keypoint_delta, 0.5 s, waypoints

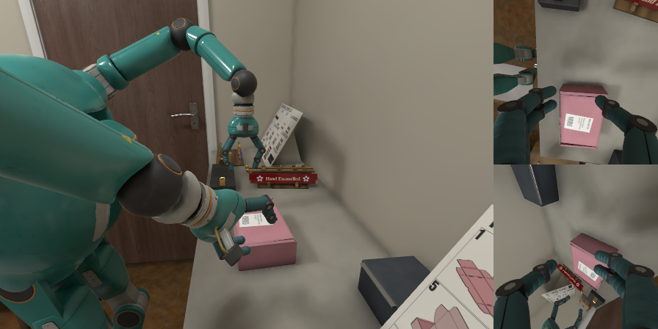R 10 269 395, 52 65 55, -73 68 -11, 55, tips 0 -37 145, 12 36 147, -12 35 146. L -17 257 727, -4 100 -4, 99 5 15, 57, tips 0 38 145, 12 -37 147, -12 -37 147. Base. Camera 425, -1 33 94, 100 2 0

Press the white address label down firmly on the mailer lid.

R501500494502498500495504499t500500500i500500500m500501500 L500500508494499499503499501t500499500i500501499m500500500 B500500500
